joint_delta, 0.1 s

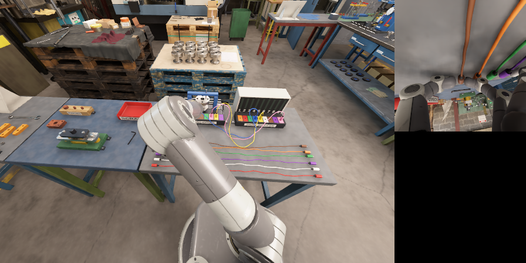R joints -66 45 -48 106 61 84 131, 477 435 10, -16 63 -76, -98 -4 17, 15, tips 0 -21 157, 30 124 157, 0 18 160, -30 122 159. Torso joints 672. Base. Camera 15 167 676, 63 9 -77, 14 -99 0

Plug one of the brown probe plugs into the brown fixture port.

R501502501499500500500500t500500501i500500500m500500500r500503497 B500500500
